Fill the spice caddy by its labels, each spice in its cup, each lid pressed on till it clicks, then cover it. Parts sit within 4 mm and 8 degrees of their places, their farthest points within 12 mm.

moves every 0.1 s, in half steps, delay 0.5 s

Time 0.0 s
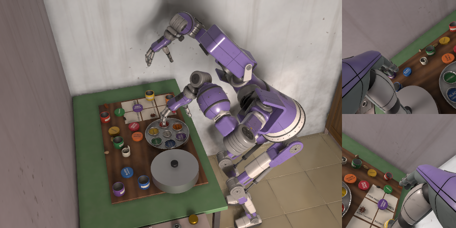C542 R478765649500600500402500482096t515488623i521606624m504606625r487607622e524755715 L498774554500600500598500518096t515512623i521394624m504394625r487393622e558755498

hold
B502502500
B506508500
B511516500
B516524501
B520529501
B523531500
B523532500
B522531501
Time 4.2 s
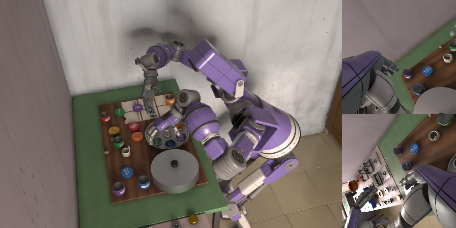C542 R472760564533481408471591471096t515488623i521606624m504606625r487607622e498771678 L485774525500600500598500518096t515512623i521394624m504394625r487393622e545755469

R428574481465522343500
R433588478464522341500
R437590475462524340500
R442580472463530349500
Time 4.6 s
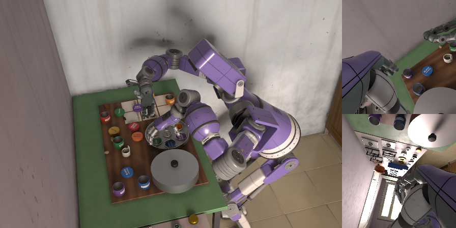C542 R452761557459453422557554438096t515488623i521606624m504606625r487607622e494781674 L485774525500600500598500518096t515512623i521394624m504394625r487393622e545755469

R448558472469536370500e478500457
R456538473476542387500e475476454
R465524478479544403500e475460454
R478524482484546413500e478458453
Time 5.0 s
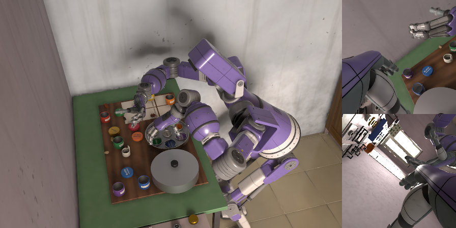C542 R438779554422503437559470425096t515488623i521606624m504606625r487607622e492791669 L485774525500600500598500518096t515512623i521394624m504394625r487393622e545755469

R489526490488548420500e481458454
R499528496491550425500e484456453
R510528501493554432500e487454456
R516526508497554440500e490456455
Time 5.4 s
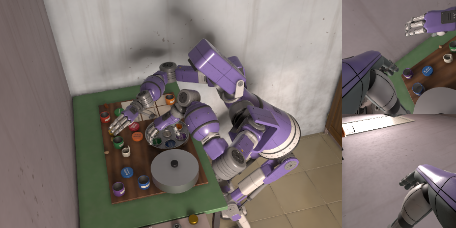C542 R429791549434559453488431429096t515488623i521606624m504606625r487607622e487788659 L485774525500600500598500518096t515512623i521394624m504394625r487393622e545755469

R523522514500554448500e493458458
R524520523502552454500e495462463
R524518531506552462500e498464468
R519514540510550470500e500470475
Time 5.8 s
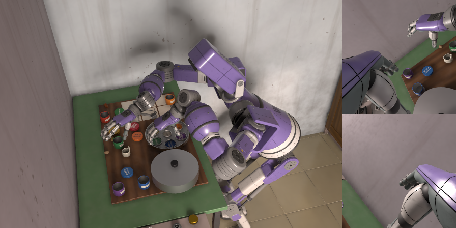C542 R429799548461586467430449450096t515488623i521606624m504606625r487607622e483780649 L485774525500600500598500518096t515512623i521394624m504394625r487393622e545755469

R514510547512546477500
R508508551513542481500
R504506552511536485500
R502504551513532487500
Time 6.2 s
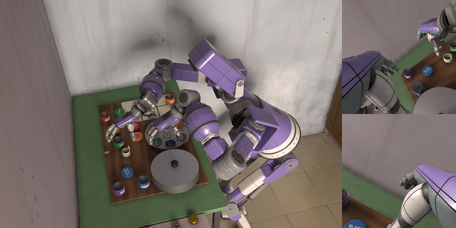C542 R435804553482596479404479483096t515488623i521606624m504606625r487607622e482772642 L485774525500600500598500518096t515512623i521394624m504394625r487393622e545755469

R500504546512528489500
R500502540509524490500
R500502532509516492500
R501500523506512496500e498504499
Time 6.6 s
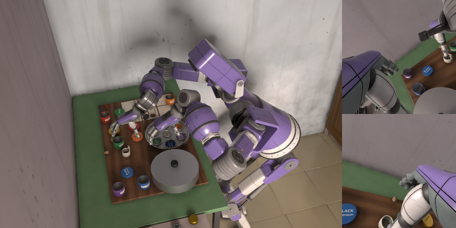C542 R438806565493599491401495516096t515488623i521606624m504606625r487607622e482769639 L485774525500600500598500518096t515512623i521394624m504394625r487393622e545755469

R502500513503508497500e500508500
hold
hold
R500502500
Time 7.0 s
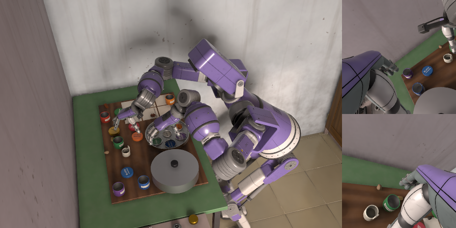C542 R438807574499600499405499531096t515488623i521606624m504606625r487607622e482768639 L485774525500600500598500518096t515512623i521394624m504394625r487393622e545755469

hold
hold
hold
Ri501500500r500487501
Ri502500500m501500500r500460494
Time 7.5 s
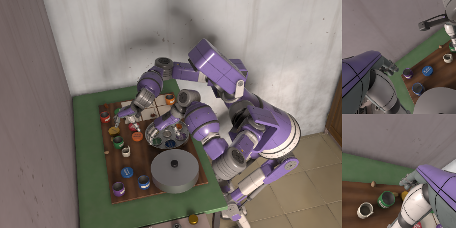C542 R438807575500600500406500533096t515488623i521606624m504606625r487607622e482769639 L485774525500600500598500518096t515512623i521394624m504394625r487393622e545755469

Ri502500500m502500500r502440468
Rm502500500r503451451
Rr503478454
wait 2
R496514494t500501500i500497501m500499500
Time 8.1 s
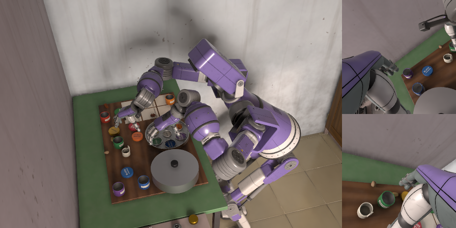C542 R438807575500600500406500533096t515488623i523605624m505606625r487576619e482769639 L485774525500600500598500518096t515512623i521394624m504394625r487393622e545755469

R492530487t500506501i500490501m500493500
R488550479t500511501i500486501m500488500
R485562474t500514501i501488500m500488500
R485568474502500501500t500506500i501496500m500490500
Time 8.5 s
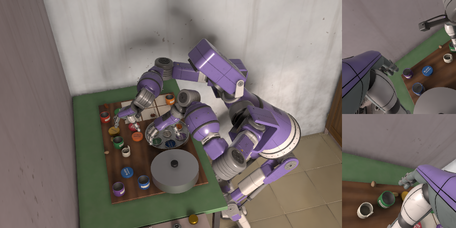C542 R438807575500600500406500533096t515488623i523606624m506606625r490540567e482769639 L485774525500600500598500518096t515512623i521394624m504394625r487393622e545755469

R487562477t500505500i500498500m500495500
R490548484t500504500i500498500m500499500e499518483
R494532492t500512501i499493500m500496500r500500498
R497516495t500503500i500499500m500498500r500500499
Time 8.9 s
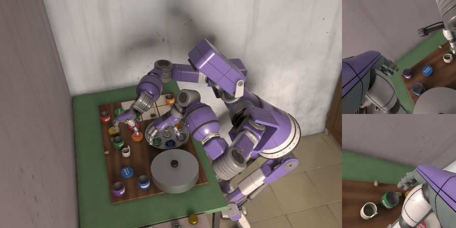C542 R436815572500600500406500533083t515497624i523593626m506597625r490540566e481774635 L485774525500600500598500518096t515512623i521394624m504394625r487393622e545755469

Rt500498500i500502500m500499500r500500501
R500500500m500501500r500500501
hold
hold
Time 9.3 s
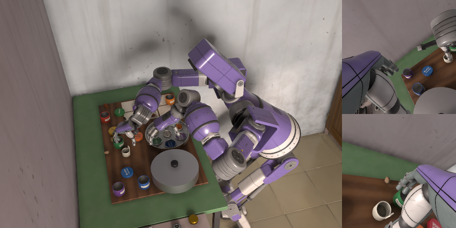C542 R434826568500600501406500533070t515505624i524589626m506590625r490540566e481778631 L485774525500600500598500518096t515512623i521394624m504394625r487393622e545755469

hold
R499518497t500505500i500495500m500494500
R495536496t500510500i500490500m500489500
R495546496t500511500i500489500m500488500
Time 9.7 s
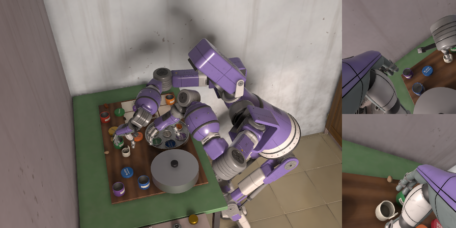C542 R434828567500600501406500533069t515505625i524589626m506589625r490540566e481779631 L485774525500600500598500518096t515512623i521394624m504394625r487393622e545755469

R497542497498498499500t500510500i500489500m500488500
R499528497t500509500i500488500m500488500
R500516500t500510500i500487500m500489500
R500506500t500510500i500494500m500495500
Rt500503499i500498499m500498499
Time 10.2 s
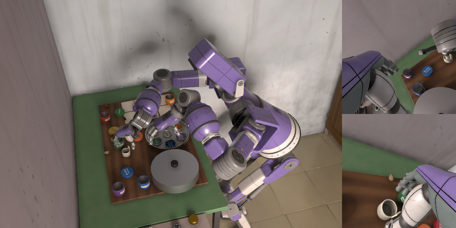C542 R433834567500600501406500533051t515513625i524580626m506579625r490540566e481783630 L485774525500600500598500518096t515512623i521394624m504394625r487393622e545755469

Rt501510497i499495498m500495497r500500498
Rt502517495i498491497m500491496r500500497
Rt502519496r500500497
Rt502519496i499490498m500490498r500500497
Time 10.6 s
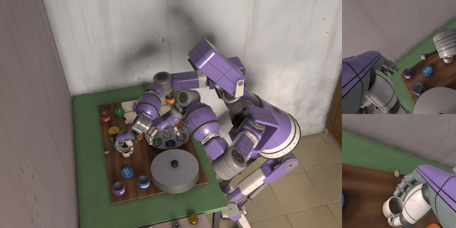C542 R433838566500600500405500532034t515520625i524569626m506569626r490540566e481785630 L485774525500600500598500518096t515512623i521394624m504394625r487393622e545755469

R500500500r500500497
R504492501500496500500m500490497r500500497
R507482504500492500500r500500497
R510474508500484500500
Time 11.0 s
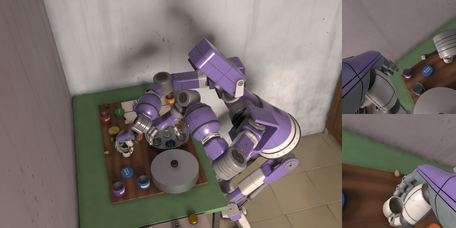C542 R433838566500600500405500532033t515521624i524569625m506569625r490540563e481785630 L485774525500600500598500518096t515512623i521394624m504394625r487393622e545755469

R516474509501474498500r500501497e500480538
R521476513499468497500e503480549
R527480515499462497500
R527482515499460497500r500501499
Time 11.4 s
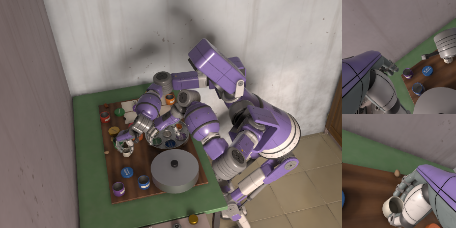C542 R433836567500600500405500530033t516521624i524569626m506568625r490540559e481784632 L485774525500600500598500518096t515512623i521394624m504394625r487393622e545755469

R527488515501460496500
R527488515501462496500
R527490515501462498500r499501500
R525492514499462497500
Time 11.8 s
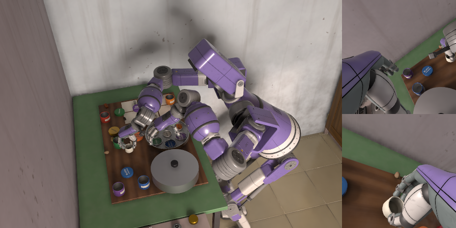C542 R438831569501600500400501507033t516521624i524569625m506568625r490541557e482781641 L485774525500600500598500518096t515512623i521394624m504394625r487393622e545755469

R527492515499460496500e514492542
R527494515501460496500
R527494515501462498500
R527496515501462498500
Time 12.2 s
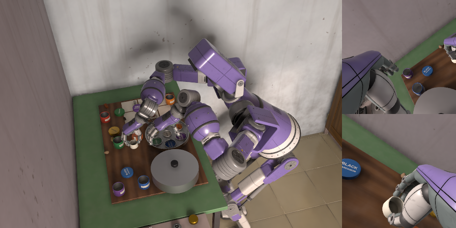C542 R444829572503600501402503479033t516521624i524569625m506568625r490542556e484780652 L485774525500600500598500518096t515512623i521394624m504394625r487393622e545755469

R526498517501462496500
R524498516501462496500
R527498515501460498500
R527498515503460499500
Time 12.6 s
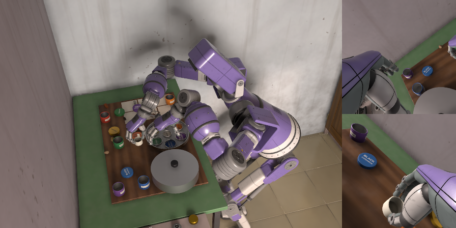C542 R449827576504600503413505451033t516521624i524569625m506568625r489543556e487779661 L485774525500600500598500518096t515512623i521394624m504394625r487393622e545755469

R527498515503460499500
R527500515503460497500e512496523
R527500515503460499500
R527500515503462499500
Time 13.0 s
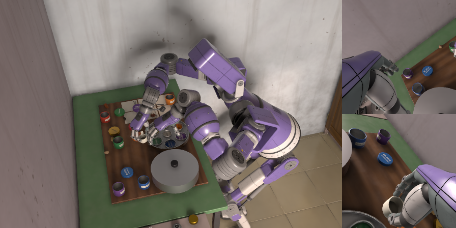C542 R455827579504600505430506428033t516521624i524569625m506568625r489543556e490780667 L485774525500600500598500518096t515512623i521394624m504394625r487393622e545755469

R527500513501462498500
R527502515503460499500
R529502516503460499500
R529502516503460499500
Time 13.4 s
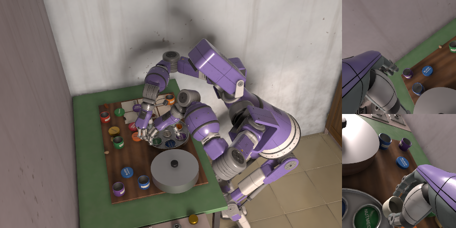C542 R461827583503600508455508411033t516521624i524569625m506568625r489543556e492780672 L485774525500600500598500518096t515512623i521394624m504394625r487393622e545755469

R527502515503460499500
R527504515503462499500e503498503
R527504515503462499500t500519496
R527504515504462501500
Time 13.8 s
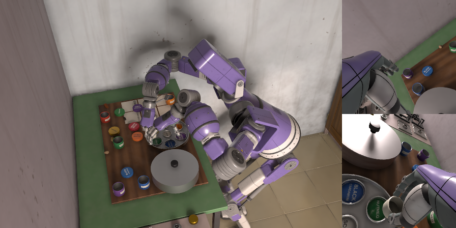C542 R468827586501599510485510402033t516521624i524569625m506568625r489543556e494781674 L485774525500600500598500518096t515512623i521394624m504394625r487393622e545755469

R529506516504460501500
R527504515503460499500
R529506516503460499500
R529506516502460501500
